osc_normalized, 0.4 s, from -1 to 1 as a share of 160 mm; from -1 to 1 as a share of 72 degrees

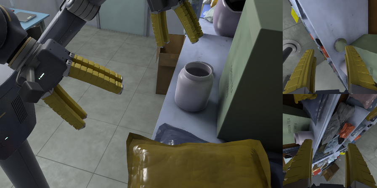R 575 -159 1562, 71 19 -68, -62 -30 -73, 96. L 696 130 1583, 43 -8 -90, 85 -31 43, 86. Camera 733 -470 1888, -18 74 -65, 96 26 3

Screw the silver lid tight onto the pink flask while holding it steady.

[0.122, 0.159, 0.052, -0.246, -0.269, 0.286, -0.74, 0.102, -0.087, 0.030, 0.169, -0.145, -0.372, -0.56]
